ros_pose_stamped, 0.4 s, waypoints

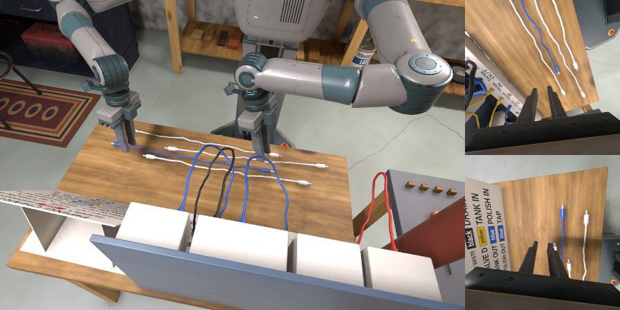R 520 -401 101, 15 -2 -99, -97 20 -15, 26. L 513 25 165, 16 26 -95, -93 36 -6, 26. Base. Camera 1005 -24 800, -59 -5 -80, -17 98 6
right_pose: {position: {x: 0.5196, y: -0.4012, z: 0.1014}, orientation: {x: -0.629, y: 0.774, z: -0.056, w: 0.053}}
right_gripper: {position: 0.0256}
left_pose: {position: {x: 0.5128, y: 0.0252, z: 0.1647}, orientation: {x: -0.562, y: 0.812, z: 0.063, w: 0.143}}
left_gripper: {position: 0.0262}
base: {forward: 0.0000, left: 0.0000, turn_left: 0.000}

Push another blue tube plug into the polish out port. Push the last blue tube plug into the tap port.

right_pose: {position: {x: 0.4661, y: -0.4767, z: 0.0731}, orientation: {x: -0.693, y: 0.702, z: -0.118, w: -0.111}}
left_pose: {position: {x: 0.4656, y: 0.0507, z: 0.0762}, orientation: {x: -0.687, y: 0.706, z: 0.117, w: 0.127}}
base: {forward: -0.0001, left: 0.0000, turn_left: 0.000}
